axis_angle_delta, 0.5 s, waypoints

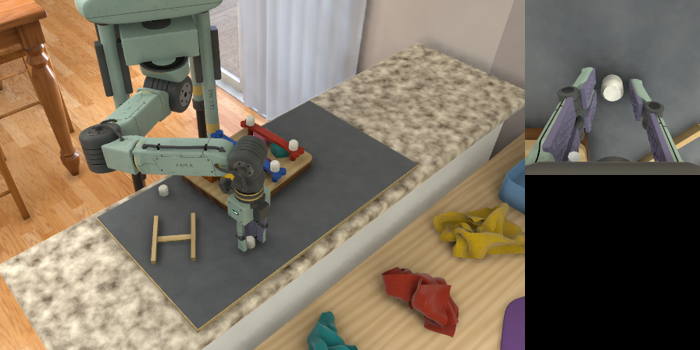R 742 101 37, 0 0 -100, 52 -86 0, 36. Base. Camera 1500 -88 954, -71 20 -68, 28 96 0

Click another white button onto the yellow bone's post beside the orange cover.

position: 0.0 0.0 -0.1; gripper: 0.0
base: 0.0 0.0 0.0
